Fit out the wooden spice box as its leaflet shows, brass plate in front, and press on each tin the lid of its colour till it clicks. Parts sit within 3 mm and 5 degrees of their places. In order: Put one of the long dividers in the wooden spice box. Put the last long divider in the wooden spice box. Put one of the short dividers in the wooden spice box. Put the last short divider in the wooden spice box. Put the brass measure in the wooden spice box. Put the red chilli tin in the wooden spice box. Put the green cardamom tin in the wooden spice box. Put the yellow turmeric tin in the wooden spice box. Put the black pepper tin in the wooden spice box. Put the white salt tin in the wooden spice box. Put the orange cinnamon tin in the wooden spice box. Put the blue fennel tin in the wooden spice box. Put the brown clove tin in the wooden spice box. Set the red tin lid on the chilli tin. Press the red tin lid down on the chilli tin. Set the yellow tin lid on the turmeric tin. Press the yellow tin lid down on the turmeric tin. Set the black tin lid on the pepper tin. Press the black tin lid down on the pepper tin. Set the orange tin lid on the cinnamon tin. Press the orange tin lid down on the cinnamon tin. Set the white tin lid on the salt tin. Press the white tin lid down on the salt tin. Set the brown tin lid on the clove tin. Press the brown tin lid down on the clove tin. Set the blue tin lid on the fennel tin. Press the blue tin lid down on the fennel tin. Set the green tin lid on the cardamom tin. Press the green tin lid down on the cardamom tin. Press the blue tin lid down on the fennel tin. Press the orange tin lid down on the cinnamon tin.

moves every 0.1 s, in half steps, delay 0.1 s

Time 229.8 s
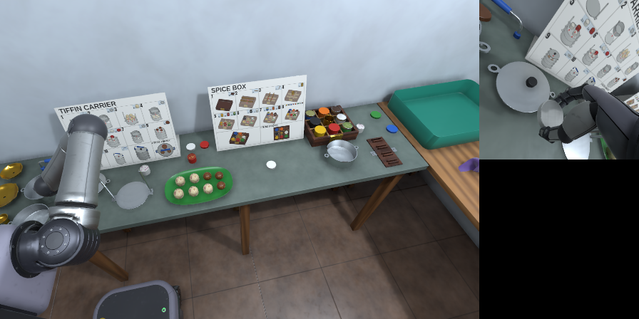C552 R349714388500600500534500594045t513508604i520566605m506566605r492535547e398621372

R590454574500546500500e569482491
R607462568500542500500e579482487
R618470562502538499500e579486485
R618478555502534499500e578492483
R609484549501530497500e572496482
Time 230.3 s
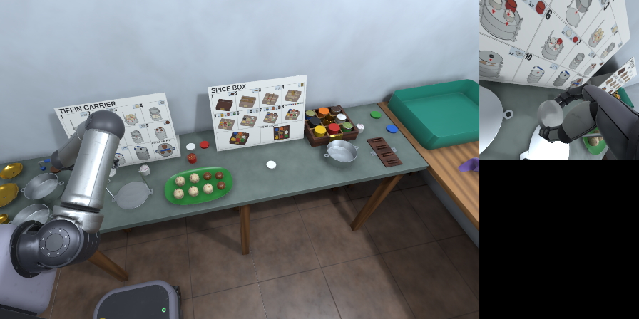C552 R368706404500600499562501579045t513508604i520566605m506566605r492536547e412617370

R595488539499524498500
R577492532499518498500
R553494522500512500500
R530496511502508499500
hold
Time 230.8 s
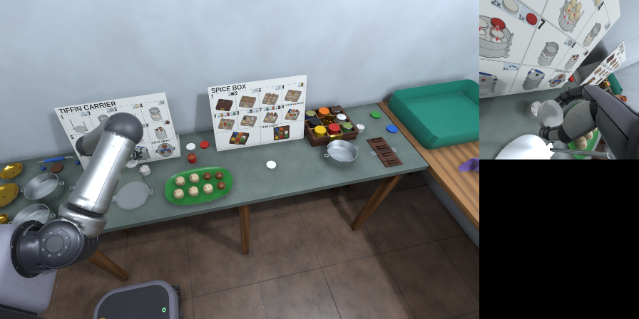C552 R386703412500600499574501568045t513508604i520566605m506566605r492536547e424617367

hold
hold
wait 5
B500499500
B500495500
B501489500
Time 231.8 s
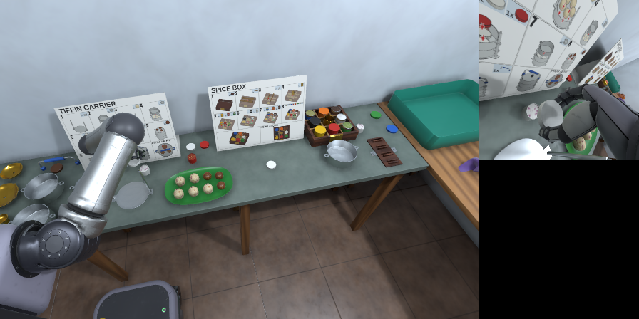C552 R389703413500600500575500566045t513508604i520566605m506566605r492536547e425616367

B501482500
R502498499 B502476500
B502470500
B502465500
B502460500
